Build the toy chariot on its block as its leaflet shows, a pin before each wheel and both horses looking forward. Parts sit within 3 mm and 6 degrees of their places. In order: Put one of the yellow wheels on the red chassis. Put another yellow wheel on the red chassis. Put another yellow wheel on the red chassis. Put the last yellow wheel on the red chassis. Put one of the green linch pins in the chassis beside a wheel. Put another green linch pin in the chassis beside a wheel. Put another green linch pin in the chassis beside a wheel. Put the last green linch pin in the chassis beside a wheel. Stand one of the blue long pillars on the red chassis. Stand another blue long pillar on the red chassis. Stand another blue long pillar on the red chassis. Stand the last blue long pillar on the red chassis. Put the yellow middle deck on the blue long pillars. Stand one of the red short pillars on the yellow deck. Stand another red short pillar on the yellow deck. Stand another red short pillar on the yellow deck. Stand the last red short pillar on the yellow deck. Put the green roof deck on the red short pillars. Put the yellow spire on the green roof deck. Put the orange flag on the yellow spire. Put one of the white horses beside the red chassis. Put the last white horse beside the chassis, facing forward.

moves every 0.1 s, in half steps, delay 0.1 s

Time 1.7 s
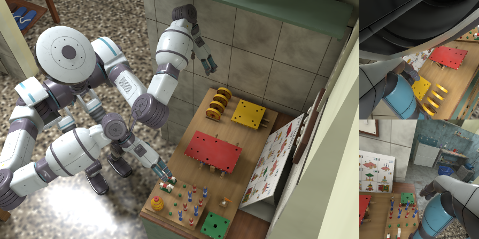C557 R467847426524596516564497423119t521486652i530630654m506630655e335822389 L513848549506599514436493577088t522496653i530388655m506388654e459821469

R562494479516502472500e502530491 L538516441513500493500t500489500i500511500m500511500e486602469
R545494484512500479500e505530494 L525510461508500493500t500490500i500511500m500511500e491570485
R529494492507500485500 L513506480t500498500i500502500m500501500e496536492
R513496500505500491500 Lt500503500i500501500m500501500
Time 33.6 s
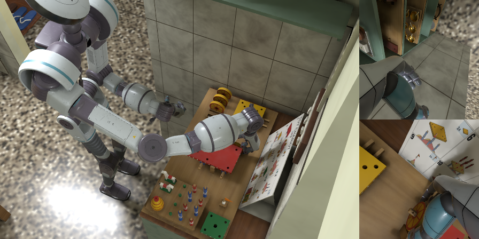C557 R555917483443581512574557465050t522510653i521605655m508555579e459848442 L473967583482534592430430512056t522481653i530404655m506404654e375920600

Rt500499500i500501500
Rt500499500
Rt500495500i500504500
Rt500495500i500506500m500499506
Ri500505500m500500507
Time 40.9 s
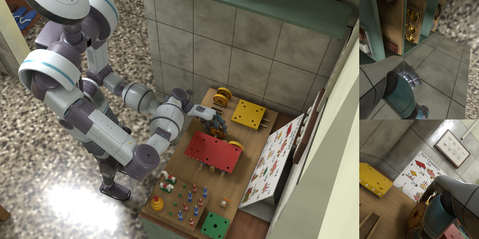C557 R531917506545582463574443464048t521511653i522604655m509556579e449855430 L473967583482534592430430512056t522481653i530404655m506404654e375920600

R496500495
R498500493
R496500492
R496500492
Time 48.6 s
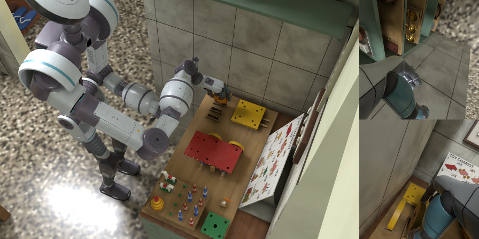C557 R536907551531595501586473458048t521510653i521603655m509555582e458858450 L473967583482534592430430512056t522481653i530404655m506404654e375920600

R467448409495500494500e473472411
R460466388496500492500m500501499e456476393
R457480379496500492500e443478388
R457490373495500491500e433480387
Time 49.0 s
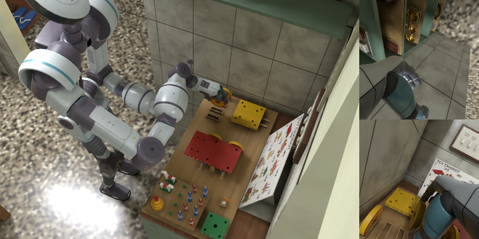C557 R530897532536593499585467459049t521510653i521603655m509555579e450853430 L473967583482534592430430512056t522481653i530404655m506404654e375920600

R457490373495500491500e426476390
R456496374495500494500e418476394
R456496374495502494500e412474399
R456494374495502491500e405470404
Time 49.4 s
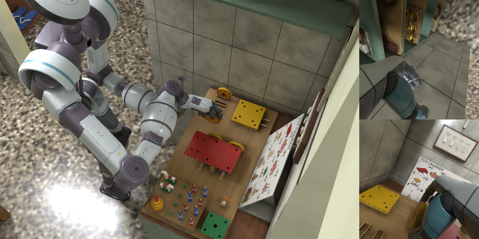C557 R521896506542591496583460460049t521510653i521603655m509556579e434848408 L473967583482534592430430512056t522481653i530404655m506404654e375920600

R456494374495500491500e398468406
R456494377496500492500e392464411
R457494376496500492500e386462419
R457494376495500491500e381460428
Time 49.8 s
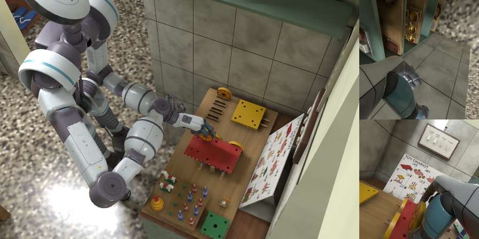C557 R513894481548588493580454461049t521510653i521603655m509556579e412840390 L473967583482534592430430512056t522481653i530404655m506404654e375920600

R456502377495500491500e379462437
R462516389496500492500e391470451
R468530407498500493500e409482467
R479554433496500495500e438502485
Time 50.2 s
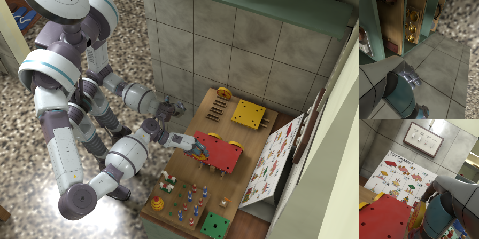C557 R505895457553584490576447463049t521510653i521603655m509556579e390834379 L473967583482534592430430512056t522481653i530404655m506404654e375920600

R489570459496500495500e468520498
R499582484498500493500e499538512
R505580504498502493500e517546518
R506560512
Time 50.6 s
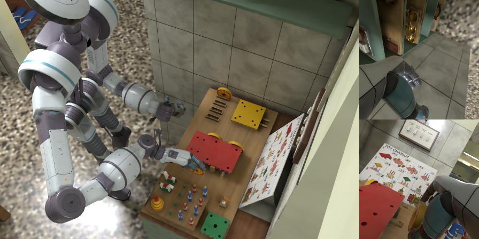C557 R503908449556582488575444464049t521510653i521603655m509556579e386838379 L473967583482534592430430512056t522481653i530404655m506404654e375920600

R505534509
hold
hold
hold
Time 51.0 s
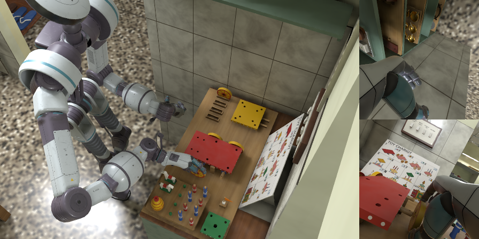C557 R504916451557581488573442464049t521510653i521603655m509556579e389843382 L473967583482534592430430512056t522481653i530404655m506404654e375920600

R500500500
hold
R503504502
R506506502
R506504505
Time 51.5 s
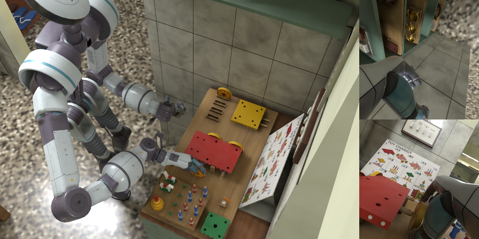C557 R505917451557581488573443463049t521510653i521603655m509556579e389844382 L473967583482534592430430512056t522481653i530404655m506404654e375920600

R504500505
R502500507
R504500508
R504500508
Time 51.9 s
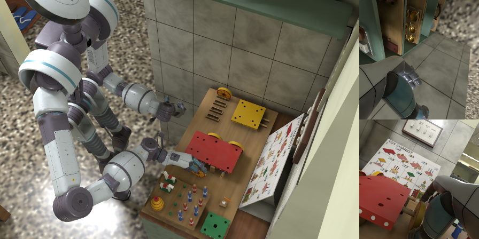C557 R505917452557581487573443463049t521510653i521603655m509556579e390844383 L473967583482534592430430512056t522481653i530404655m506404654e375920600

R504500508
Rt502518499
hold
R500500500
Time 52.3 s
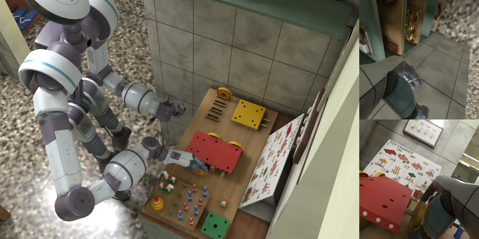C557 R506917454557581488573443463049t521510653i521603655m509556579e391845383 L473967583482534592430430512056t522481653i530404655m506404654e375920600

hold
hold
R502500504
R504500508
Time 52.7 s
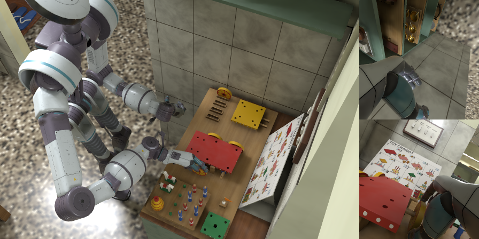C557 R506917454557581488573443463049t522510653i521603655m509556579e391845384 L473967583482534592430430512056t522481653i530404655m506404654e375920600

R506500512
R506500512
R506500512
R507500511e514500505
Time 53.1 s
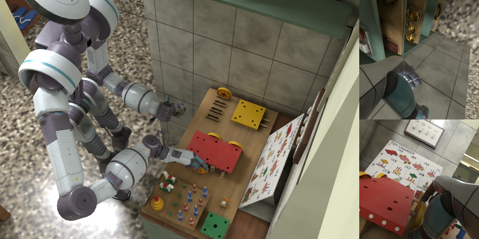C557 R507917456557581488573443464049t522510653i521603655m509556579e393846384 L473967583482534592430430512056t522481653i530404655m506404654e375920600

R507500511e514498505
R507500511e512500504
R504500511
R504500511
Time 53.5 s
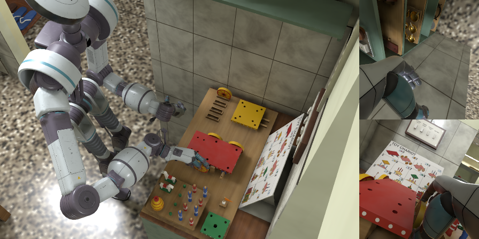C557 R508917458557581488573443464049t522510653i521603655m509556579e396847386 L473967583482534592430430512056t522481653i530404655m506404654e375920600

R507498511
R507500511
hold
R500500503
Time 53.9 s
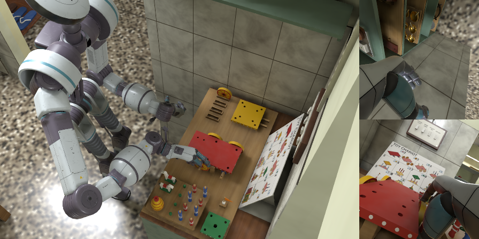C557 R510917460557581488573443463049t522510653i521603655m509556579e397848387 L473967583482534592430430512056t522481653i530404655m506404654e375920600

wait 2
Rt500509500i501491500
Rt499500500i500499500
Rt500499500i500501500
hold
Rt501500500i500501500
Rt500499500i500501500
Rt500495500i500505500m500500501
Rt500494500i500506500m500499506
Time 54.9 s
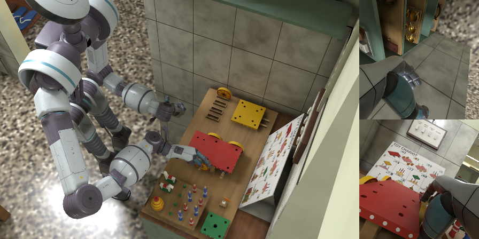C557 R509917460557581488573443463053t521507653i520606655m509556579e397848387 L473967583482534592430430512056t522481653i530404655m506404654e375920600

Rt500496500i501505500m500500507
Rt500501500m500500507
R497494500t500502500m500500507
R488482503m500499506
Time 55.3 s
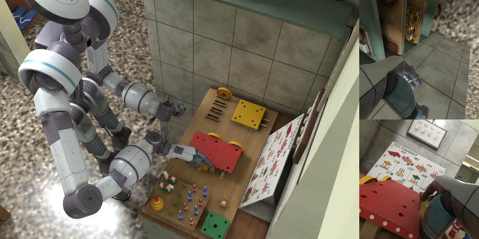C557 R509917460557581488573443463059t521503653i521611655m509555587e397848387 L473967583482534592430430512056t522481653i530404655m506404654e375920600

R479470504
R472460506m500500502e487482487
R472446506502498501500e487472485
R478428506505498504500m500500501e486460479
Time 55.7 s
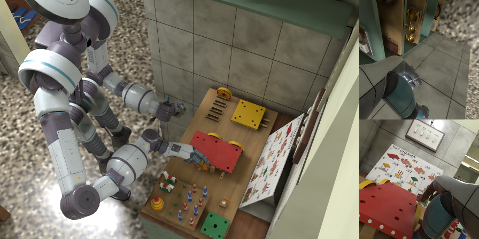C557 R505910461557581488573443464058t521504653i521611655m509554592e394844384 L473967583482534592430430512056t522481653i530404655m506404654e375920600

R487420513507498508500t500499500i500501500e493460482
R497426530508498509500e514470495
R512448557508498509500i500501500e546492513
R531478584510498510500e579514536
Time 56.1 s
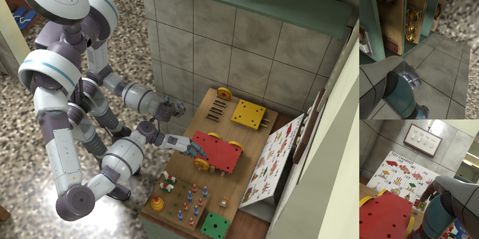C557 R502895466554584493576448462059t521504653i521612655m508554593e397839383 L473967583482534592430430512056t522481653i530404655m506404654e375920600

R545504606511498511500e601532553
R551514613513498513500e607538565
R551520618513498513500e605540574
R551518618513498513500e598536579
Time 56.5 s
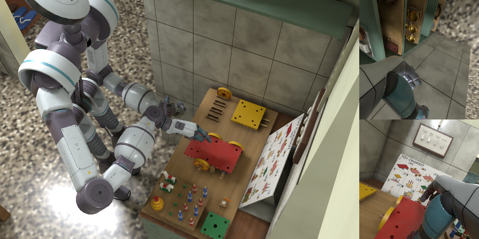C557 R511896487546589501581458459059t521504653i521612655m508554593e418846395 L473968583482534592430430512056t522481653i530404655m506404654e375920600

R551516618513498510500e593532582
R551520618513498510500e586532585
R549522616513498513500e579532587
R552518616513496513500e573528589
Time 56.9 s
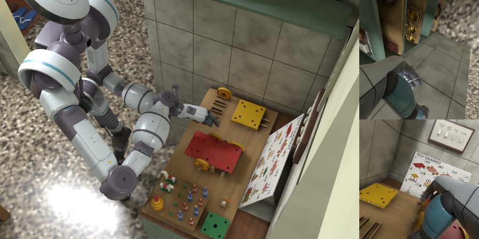C557 R519900509540591508584467457059t521504653i521612655m508554593e432851408 L473967583482534592430430512056t522481653i530404655m506404654e375920600

R552516616514496511500e566526591
R549520616513498510500e561526595
R549518616513498510500e557522597
R552518616513498510500e552518599
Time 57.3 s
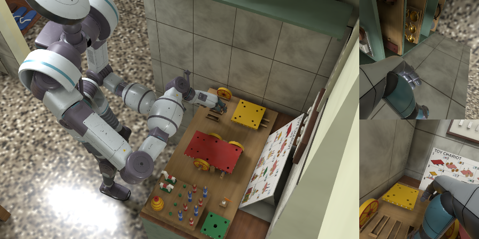C557 R530904536530594518588480456059t521504653i521612655m508554593e449857432 L473967583482534592430430512056t522481653i530404655m506404654e375920600

R548520608513498510500e542518593
R542518593511498509500e533516581
R530518566508498506500e520512559
R517516536e510510533
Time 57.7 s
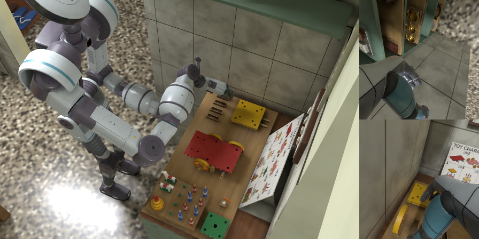C557 R539908558523594526589490456059t521504653i521612655m508554593e456860450 L473967583482534592430430512056t522481653i530404655m506404654e375920600

R507512513e500506513
R502506501501500498500e497502500
hold
R501500498
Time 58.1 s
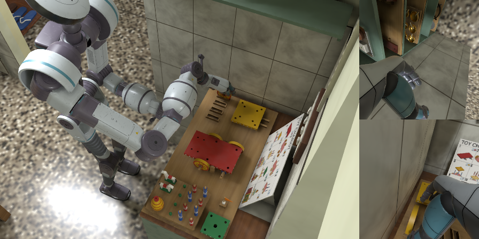C557 R541910561522594527590491456059t521504653i521612655m508554593e457861452 L473967583482534592430430512056t522481653i530404655m506404654e375920600

hold
hold
R505518504
R508534509
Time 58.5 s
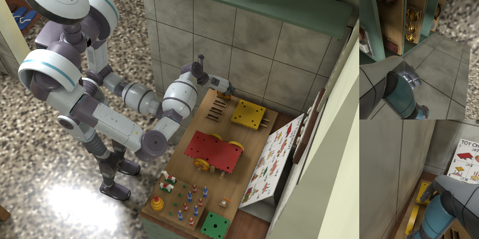C557 R541911561523594527590491456059t521504653i521612655m508554593e456861452 L473967583482534592430430512056t522481653i530404655m506404654e375920600

R509538512
R505526509t500501500i500499500
R502514504t500505500i500496500
hold
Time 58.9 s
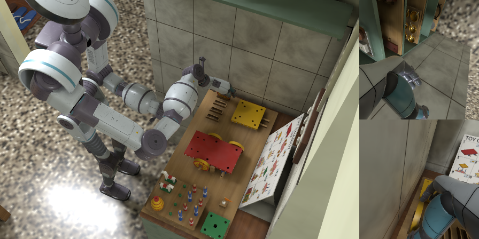C557 R542917563522594527590491456059t521504653i521612655m508554593e456864455 L473967583482534592430430512056t522481653i530404655m506404654e375920600

Rt500505500i500496500
Rt500504500i500496500
Rt500504500i500496500
Rt500499500i500496500
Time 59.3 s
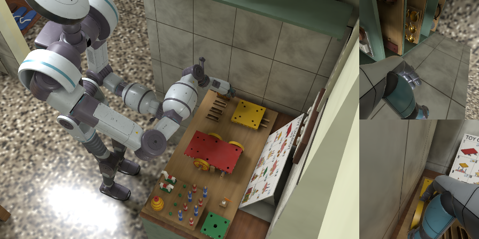C557 R542917563522594527590491456050t521509653i521606655m508554593e456864455 L473967583482534592430430512056t522481653i530404655m506404654e375920600

Rt500502500i500498500
Rt501509500i501492500m500500498
Rt500516500i501486500m500499496
Rt501518499i502484499
R502498501t500519499i501483499m500500496
